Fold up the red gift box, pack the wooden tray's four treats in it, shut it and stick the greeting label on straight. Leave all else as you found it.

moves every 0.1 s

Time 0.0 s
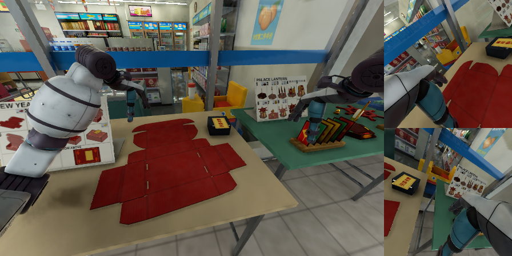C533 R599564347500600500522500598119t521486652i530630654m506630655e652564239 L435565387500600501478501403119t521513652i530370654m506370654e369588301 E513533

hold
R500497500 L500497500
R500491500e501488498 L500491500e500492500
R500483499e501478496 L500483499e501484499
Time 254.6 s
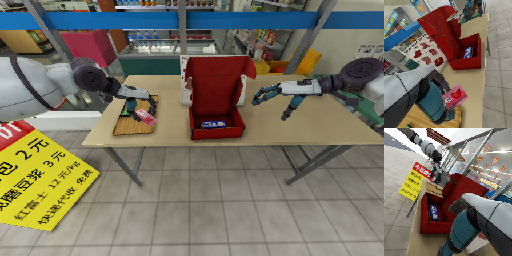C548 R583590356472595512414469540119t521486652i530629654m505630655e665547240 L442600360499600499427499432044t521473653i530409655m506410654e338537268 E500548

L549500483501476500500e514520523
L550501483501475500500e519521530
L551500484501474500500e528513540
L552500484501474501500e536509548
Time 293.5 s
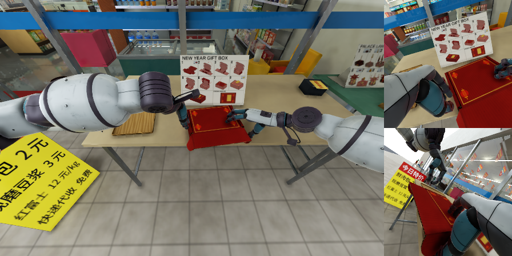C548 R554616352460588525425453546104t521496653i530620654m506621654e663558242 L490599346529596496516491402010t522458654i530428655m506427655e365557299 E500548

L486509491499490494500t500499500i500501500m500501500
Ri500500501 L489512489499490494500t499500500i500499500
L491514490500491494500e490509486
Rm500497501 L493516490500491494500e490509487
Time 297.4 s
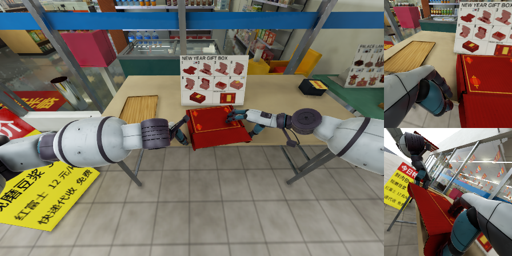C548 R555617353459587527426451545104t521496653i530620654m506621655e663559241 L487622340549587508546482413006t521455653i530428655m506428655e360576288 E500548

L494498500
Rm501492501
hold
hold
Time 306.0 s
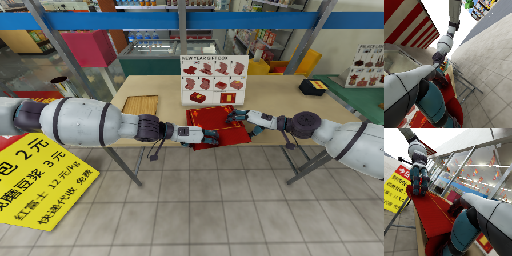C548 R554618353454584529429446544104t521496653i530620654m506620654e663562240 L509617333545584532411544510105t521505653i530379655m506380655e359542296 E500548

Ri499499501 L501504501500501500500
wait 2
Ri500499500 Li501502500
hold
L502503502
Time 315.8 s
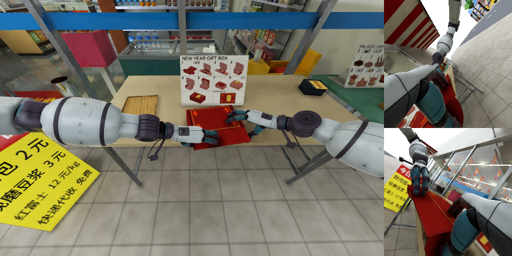C548 R555617353455585528427447544104t521496653i530621655m506620654e663562240 L510617333545584532411544510101t521503653i529383655m506381654e359541297 E500548

hold
R499510501496499497500i500498500
Rm500494502
Ri500498500
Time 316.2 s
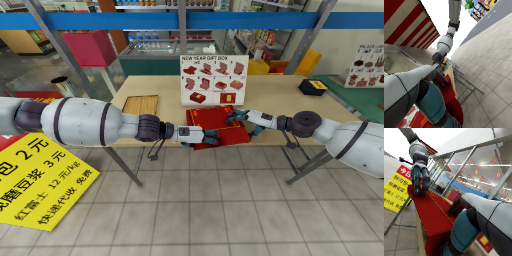C548 R555618353455585528428447544105t521496653i530621654m506621654e663562240 L510617333545583532411544510101t521503653i529381655m506381654e359542297 E500548

Ri500498500 Li501500500
Ri501497501
R499511500497499498500m500493503
L500504501
L501505501i500501500
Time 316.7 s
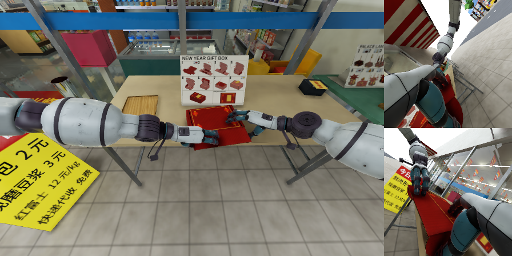C548 R555618353454584529428446544105t521496653i530621655m506622655e663563240 L510617333545583532411544510102t521503653i530380654m506381654e359542297 E500548

Ri500497501m500492502 L501506502
L500506502
L500507502i501502500
Ri500497500
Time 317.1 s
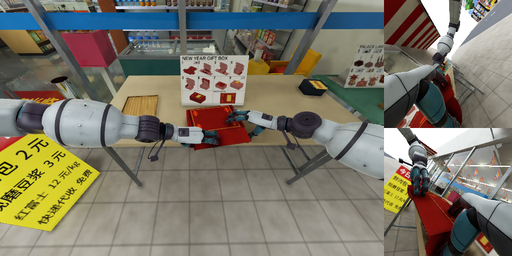C548 R555618353454584529428446544105t521496653i530621655m505621655e663563240 L510618333546583532411545510102t521503653i529379654m506381654e359543296 E500548

Rm501492501
L501506502i502504501
Rm501491501
Li502505502
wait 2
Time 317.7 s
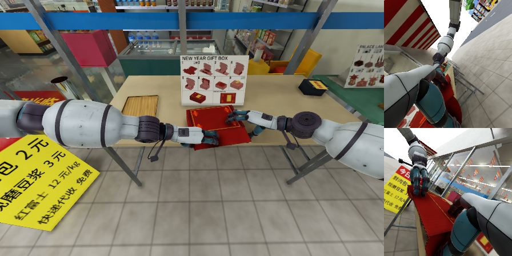C548 R555618353454584529428446544104t521496653i530620654m505621655e663563240 L510618333546583532412546510103t521503653i529379654m506381654e359543296 E500548

R499511501497499497500 L501505502i502506501
R499512501497499498500m501491501
L501505502i502506501
R500512500497499498500
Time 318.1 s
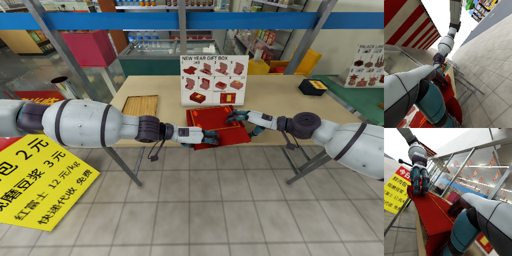C548 R555618353453583529429445543104t521496653i530620654m506621654e663564240 L510618333546583532412546510102t521503653i529380654m506381654e359543296 E500548

Li502506502
R499511500497500498500
R499511500t500500501m501490501 Li502507502
R499511500497499498500 Li502507501
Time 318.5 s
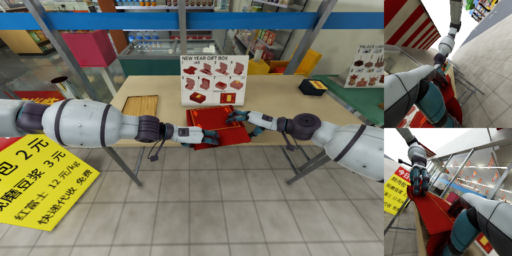C548 R555618353452583530430444543105t521495653i530620654m506621654e663564239 L510618333546583532412546510102t521503653i530380655m506381654e359543296 E500548

Ri500497501
R499511500
Rt501500500m501494501 Li502507501
Rt501504501i500495501m500496501 L500506502
Rt501505501m500497501
hold
Rt501502500i500496500m500497500 L500505502
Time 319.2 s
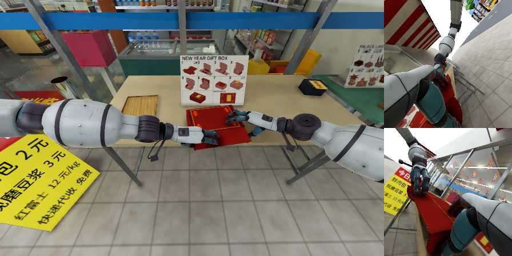C548 R555618353452582530430443543104t521497654i530621655m505622654e662565239 L510618333546583532412546510102t521503653i530381655m506381654e359543296 E500548

Rt501499499i500499500m500498500 L500504502
R499510501t501497499i500500501m500499500 L500502501
Rt501499500i500498501m500497501 L500501501i501507501
hold
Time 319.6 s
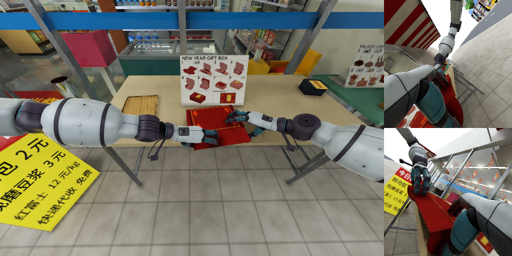C548 R555619353452582529430443543108t521495653i530624654m505624653e662565239 L510617333546583532411545510101t521503653i531382655m506381654e359542296 E500548

R499508501497500496500t500501500i500495500m501495502 Li500506501
Rt500504501i500496501m500496502
Rt500507501i500495501m500495501
Ri500495502 Li500506501
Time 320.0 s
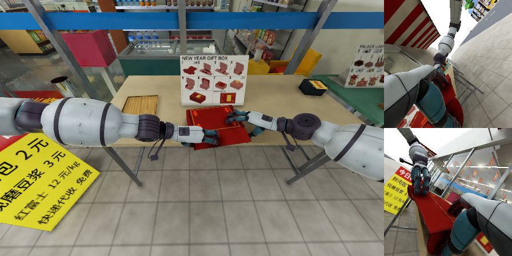C548 R555619353453583529429444543105t521498654i530624654m506625654e663564239 L510617333545583532411545510101t521503653i531382655m506381654e359542296 E500548

hold
L499502501i499505501
Li499504500
Rt500501500i500496501m500496501
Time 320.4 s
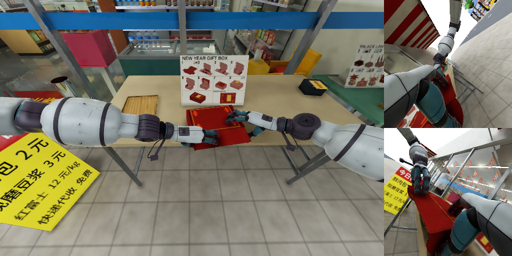C548 R555619353452583529429444543103t521500654i530624654m505625654e662564239 L510617333545584532411544510100t521503653i530384655m506381654e359542296 E500548

R498507500496500495500i500499500m500499500 L500502501500500501500i500503500
R499505500495500492500t500499500i500501500m500501500 L500502501500499502500
R499504501494499491500 L499501501499499503500i500502501
R499503501494499491500 L499501501499499503500i500501501
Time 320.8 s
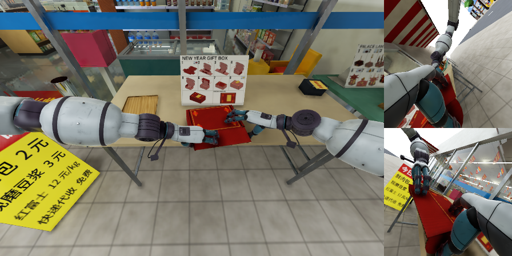C548 R555618353457586526426450545107t521500654i530627654m505628653e663561241 L509617333543584532410543509101t521503653i529383655m506381654e359541297 E500548

R499502501493500491500i500497501 L500501501500499503500
R500502500494500491500m500497501 L500501501500499503500i500501500
R500503501495500493500i500496501m500496501 Li501501500
hold
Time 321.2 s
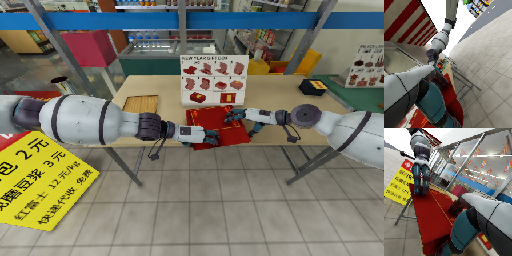C548 R555617353465591521422459547107t521499654i530626654m505628653e663557244 L509617333540586532409540508101t521503653i530382655m506381654e360541297 E500548

Ri501496501m500495501e500496504 L500502501500500501500i501501500
R501507500i501496501m500495502 L500503501
Ri500495501m500494502 L500504502
Ri500495501 L500505502
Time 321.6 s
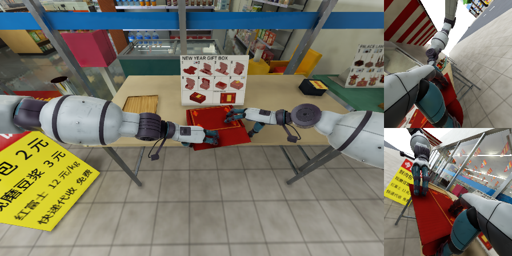C548 R555616353465591521422459547107t521499654i530626654m505628653e663556244 L509617333540586532409540508101t521503653i530381655m506381654e360541297 E500548

Rm500493501 L501505501
Ri500495501 L501505501i500502500
Rm500492501
Ri500494502
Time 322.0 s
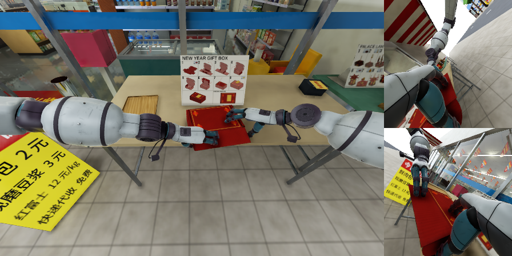C548 R555616353465591522422459547106t521499654i530625654m505627653e663556244 L509618333540586532409540508101t521503653i530381654m506381654e360542297 E500548

L500503502
Rm501492502
R501507500497500496500m501491502 L501502501498499502500
R501504500494499492500 L502499497489495505500
R500500500491499486500 L504496493479491507500
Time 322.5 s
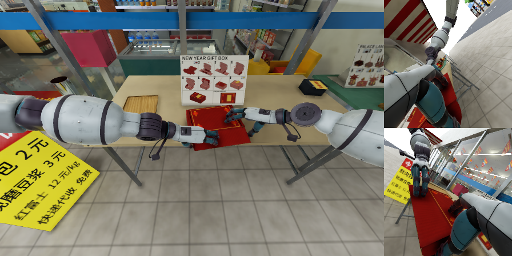C548 R555616353467592520421462548106t521499654i530625655m505627654e663556245 L509618332537588528408538503102t521503653i530382654m505380654e361539298 E500548

R500498501488500481500i500494501m501491501 L504495492475489509500i500501501
R499499501487500480500m501490501 L504496494474488510500i500499501m501502501
R500504501490500486500 L504498496473488510500i500499500m502504501e526464518
R502509500e495497513 L505500497474488510500e521482515
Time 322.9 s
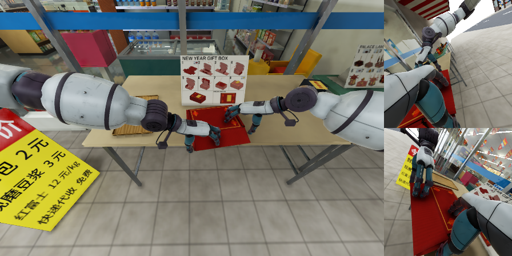C548 R555612353486599509416484551104t521499654i530622655m506626653e660553254 L511614328525597498406524475103t521503653i530382655m506377654e370523305 E500548

R503511499496500495500i500498500e498498506 L505504495484488507500m501507501e512498509
Rm500490502 L506506494495489504500m500507501e502514503
Ri500499500 L504509495500489503500m499507501e495530499
Ri500499501 L504509496502487503500e494536498
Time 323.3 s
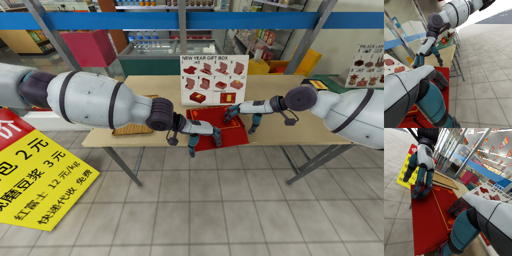C548 R555612353487599509415484551105t521499654i530622655m505627653e660552254 L512615325521597490411515457101t521503653i530382655m508381654e371529306 E500548

Rm501488503 L508511496503482503500m498505501
Ri500500501 L511513497504478503500
L513513499505476503500m497503501
Ri501500500 L515512501505475503500e526542514
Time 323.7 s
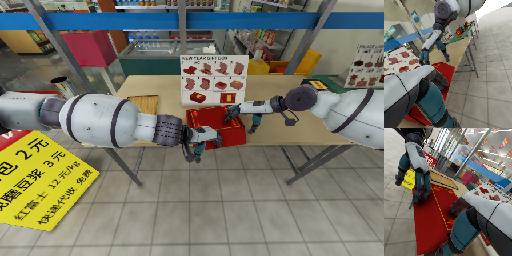C548 R555612353487599509415484551105t521499654i530622656m506627654e660552254 L516619323519598502426515434099t521503653i530382655m507385655e372549307 E500548

Ri501501499m500487502 L516511502505475503500m497500500e537535519
L517511504505475504500m497497500e544532522
L517511507505475504500m498495500e551529523
Ri500501499m501487501 L518509509505476503500m498492501e555527521
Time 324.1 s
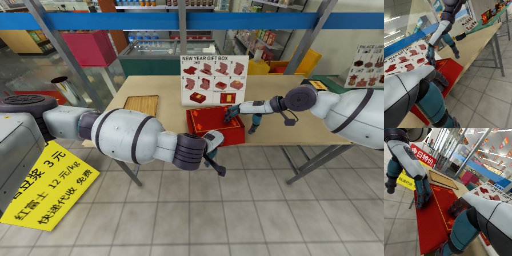C548 R555612353487599509416484551105t521499654i530623655m505627654e660552254 L522622324514598513450519416097t521503653i530382655m505390654e389562315 E500548

L518508510505477503500m499489501e556526518
Rm501486501 L517507511504479503500m499486501e553521515
Ri500501500 L513506511502487503500m500483500e536511510
L507504511501495502500m500482500e515501505
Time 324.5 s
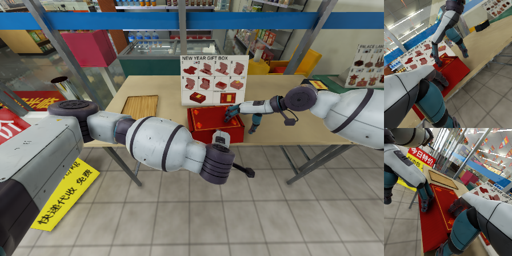C548 R555612353487599509416484551105t521499654i530624654m504626653e660552254 L528623327506597523478524406098t521503653i530382655m504388655e409571321 E500548

Rm503486502 L502502509m501484499e502499501
L500502509m501483499e497498500
L500502508m501482499
Rm505487502 Lm502482499
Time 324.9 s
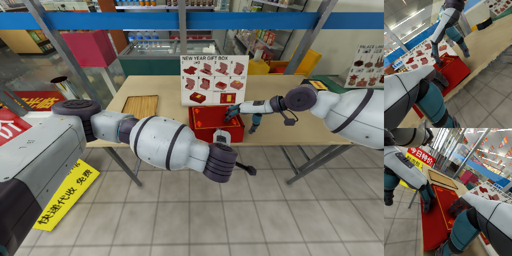C548 R555612353487599509416484552105t521499654i530625654m503625653e660552254 L529624329504597524480525405098t521503653i530382655m505386655e410571321 E500548

Lm502481499
Rm505486503 Lm502480498
hold
Lm501481498
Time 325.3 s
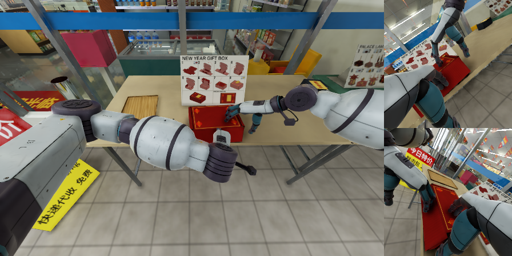C548 R555612353487599509416484552105t521499654i530625654m505625654e660552254 L529624329504597524480525405100t521503653i530382655m506383655e410571321 E500548

Ri499499500m504487502 Lm500481498
Ri500498500 L499499501499505500500
R501512498 L496496496499509500500
R501504498 L496496496
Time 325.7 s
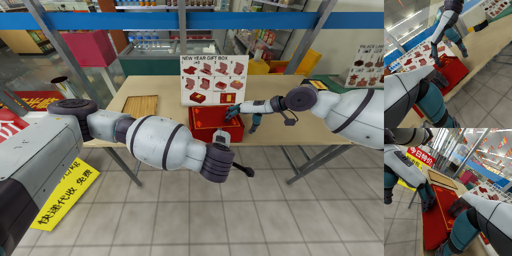C548 R555612353487599509416484552104t521499654i530623654m506625654e660552254 L528623327505597524474524406105t521503653i530382655m507373654e407569321 E500548

R500493499t500497499i500497500m502489502 L498499500500503499500m500492498
R494484515493502493500t500501499i500494500m499493500 Lm499497499
R486478535490507490500i500493500m498498499 Lm499501500
R479476547488511487500t500504500i500493500m498497499e466492566 Lm499508501
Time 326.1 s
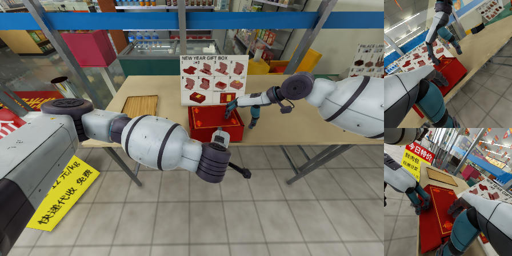C548 R554607357493600503417492555097t521499653i530618654m507615655e655552264 L527622327506597524472525407108t521503653i530382655m506367653e405569320 E500548

R477477550487514485500t500505500i500494501m499496500e458486570 Lm500511501
R473482548488515485500t501506501i500495501m500498500e451486569 Lm500511501
R468491546488515485500t500501500i500498500e443486568 Lm500507501
R464504542488515485500t501500500i500501500e437487565
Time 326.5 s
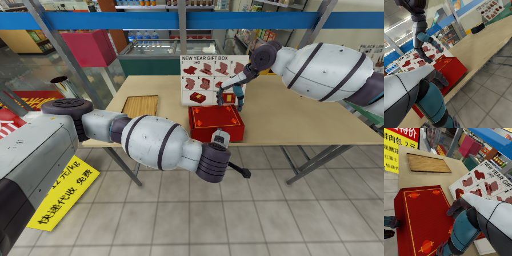C548 R543599378513597481433523570086t521505654i530610655m506612654e636547293 L528623327507597524472525407101t521503653i530382655m506380654e405569320 E500548

R461514537488514485500t500509500i500495500m500496500
R467528525493509489500t500499500i499500500m500499500
R478538513t500499500i500501500
R492538502501501499500
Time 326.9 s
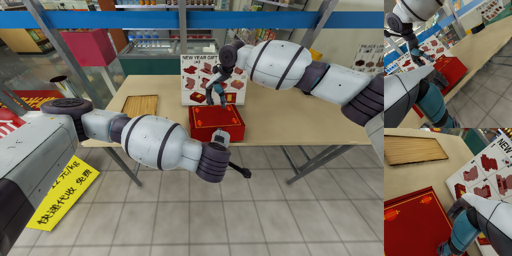C548 R531609389523591466447541574084t521506654i530610655m506610654e615547310 L528622326507597523472524407101t521503653i530382655m506381655e406568319 E500548

R499527495i500501500
R501514494501500500500e504502497
R500508495e504500497
Rt501502500
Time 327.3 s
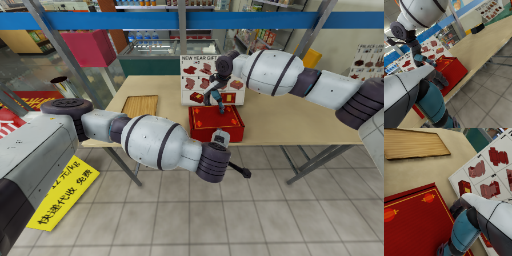C548 R530616388524591466448541574087t519503653i530611655m506611654e614549311 L528622327507597524472525407101t521503653i530382655m506381655e405569320 E500548

Rt502501500i500501500
R502506498t503506501i500498500m500499500
Rt503510501i500495500m500497500
Rt502511501i500494500
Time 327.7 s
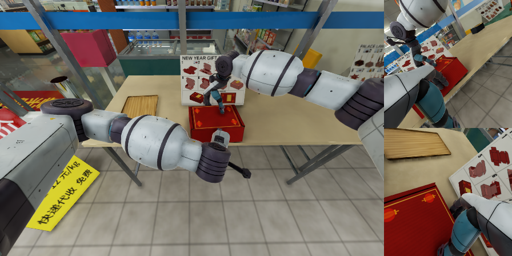C548 R530616388524591466448542574086t519504653i529611655m506610654e614550310 L528623327507597524472525407101t521503653i530382655m506381655e405569320 E500548

Rt502509501i500495500
Rt502507501i500496500
Rt502506501i500497500 L501500500
Rt502505501i500498500
Rt502504500
Ri501499500m500501500
Rt502503500
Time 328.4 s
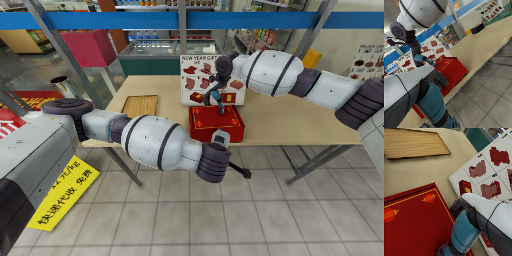C548 R530616388524591466448542574086t519503652i529611654m506608654e614550310 L528622326507597524472525407101t521503653i530382655m506381655e405569320 E500548

R501507498 L501501502
R501510498 L504502506500499500500
R501512498 L505503508500498500500
R502512498 L503504509
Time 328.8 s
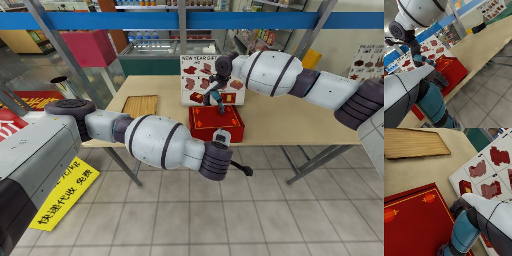C548 R530616388524591466448542574087t519502652i530611654m506609654e614550311 L529623329506597524473525407101t521503653i530382655m506382655e407569320 E500548

R502512498 L501503509e500497501
L499503508
Rt503503501 L499503509m499495500
L499504509m499493500
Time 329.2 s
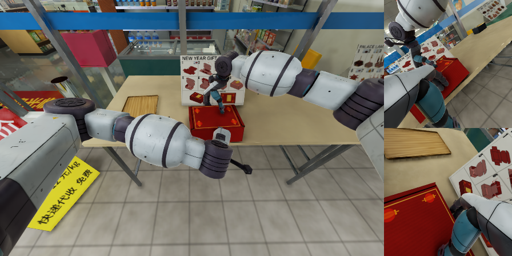C548 R530616388525591466448542574087t518503652i530611654m506609654e614550311 L530623331507597525473526407097t521503653i530382655m507389655e407569321 E500548

L499505510498499501500m499490499
L498505511m499488499
L498505512m498485499
L498505513m498483499
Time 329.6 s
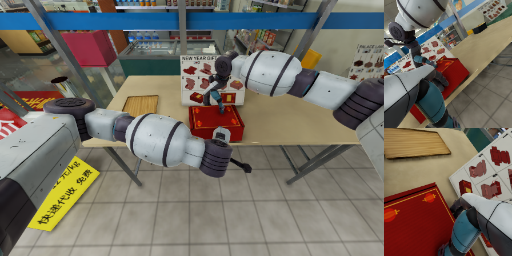C548 R530616388525591466448542574087t518503652i529612654m506609654e613550312 L529623332506596526473527407096t521503653i530382655m507390655e407569321 E500548

L498505512m497481499
Lm497479499
Lm497477498
Lm496476498
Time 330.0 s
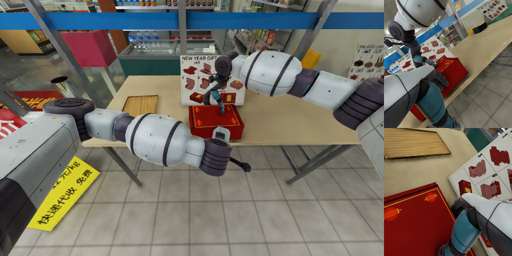C548 R530616389525591466448542574087t517503652i529614654m506609654e613550312 L529623333506596526473527407098t521503653i530382655m507387655e406569321 E500548

L499503509m496478497
L499503510497499500500m496478497
L498503512m496477496
R502512496 L498503514
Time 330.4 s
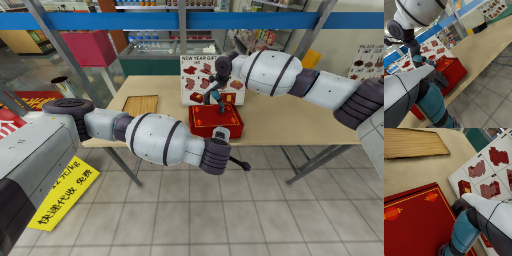C548 R530616389524591467448541575089t517503652i528617653m506609654e614550311 L529624334506597525473526407100t521503653i530382655m506383655e406569321 E500548

L498503514m497479496
R502513494 L498503514m497479496e496495500
R501513494 L498502515m497478496
R501513494 L498502514
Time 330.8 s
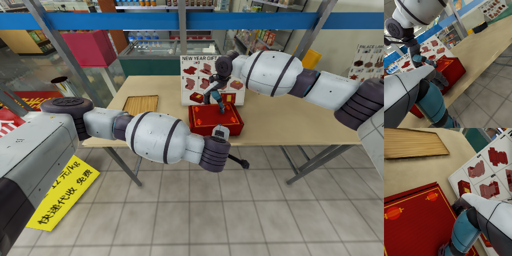C548 R530616389524591467448541575090t517504652i528620653m506609654e614550311 L529624335506597525473526407100t521503653i530382655m506384655e405568321 E500548

hold
Rt505503501 Lm496477495
Rt505504501i502489502m500499500
Lm495476495
R501514495 L498502509m495475495
R501514499t505505501i502488502m500498500 L499502501
R501511502 L500501494m495475495
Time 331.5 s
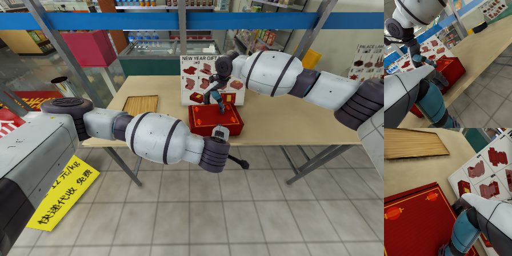C548 R530616389524591467448541575091t517503652i528618653m506609654e614550311 L529625334506597525473526407102t521503653i530382655m506379654e405568321 E500548

R501503504t504507501i502489501 L501497489e504500502
R500490505t503510501i502490501m500499500 L497487489498501500500t500498500i500502500m500500501e498491502
R500472505t502512501i501490501m500499500 L488471498497505502500t500496500i500505500m502516503e481476500
R502457501t501513501i500491501m500497500 L479459507495509503500t500496500m503518503e465461496
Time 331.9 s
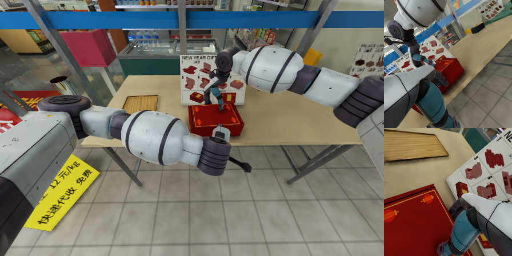C548 R530611390524591466448541575078t521510653i530608655m506608654e612547311 L527619330506597522470523407102t521501653i530384655m504372654e403564320 E500548

R507451491t501519499i500487500m500494499 L475455512494511502500t500496500i500504500m502513501e458455491
R517455482503502501500t501526496i500481498m500488498 L473458514494512502500t500496500i500503500m501505500e455457486
R532463478510506502500t501525495i500481497m500486498 L471462519494512502500m500505500e456461481
R543472477516510503500t499492501i500502500m500501501 L469467523494511502500m500505500
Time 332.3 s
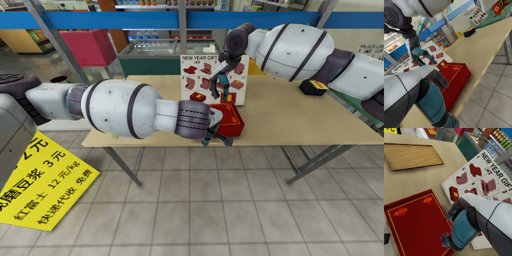C548 R535593386522593471449537578041t522533651i530591654m506598653e624539304 L518603335505599515455516412090t521496653i530388655m506384655e385546315 E500548

R549481476518512504500t499487503i500505502m500502502e558496446 L466471526495511502500t500496500i500503500m500501500
R550486477519512505500t499491502i500502501m500500501e555499441 L463475528495511502500t500501500i500501500m500501500
R551489479519511504500t500502500i500493500m500492500e551501437 L462477529494511502500t500499500i500501500m500501500
R552492483519512504500t500505500i500494500m500490500e544504437 L462479529494511503500t500501500i500499500m500502500
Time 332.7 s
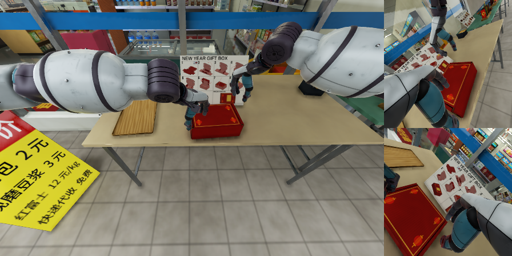C548 R558586376513599498464506593045t521527653i530590654m506595654e648540279 L501591347502600506439506421086t521495653i530390655m506388655e369536305 E500548

R553492492520512504500t500504500i500495500m500489500e537504439 L463477531495511503500
R553496500519512504500i500496500m500495500e529505446 L469482526496509502500
R549497509518511504500t500503500m500496500 L483489514497505500500
R529500509511507502500t499500500i500499500m500499500
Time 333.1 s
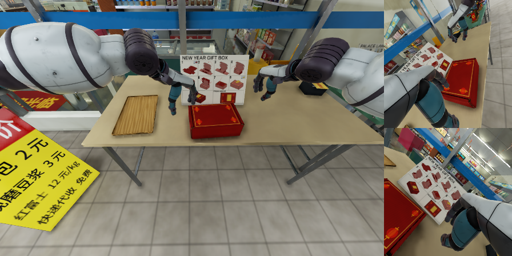C548 R577582375509597522480480596034t522530653i530584655m506585654e660541256 L488582357500600501430500429085t521495653i530390655m506389655e362530298 E500548

R510500505t501511498i500492498m500495499
Rt500501500i500499500m500499500
Rt500504500i500498500m500499500
Rt499496501i500504501m500501501
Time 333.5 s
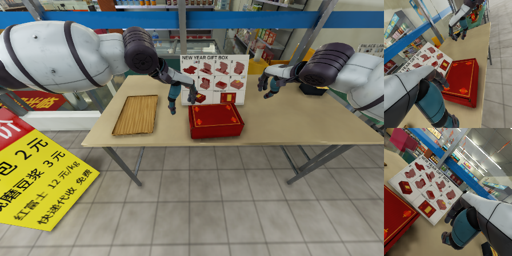C548 R582581377509596528484474595026t522535653i530581654m506582654e661541254 L488582357500600500429500429085t521495653i530390655m506389655e362530298 E500548

hold
R511499504505503501500 L500500500
R536498515516509504500 L499500500
R555498522524513506500
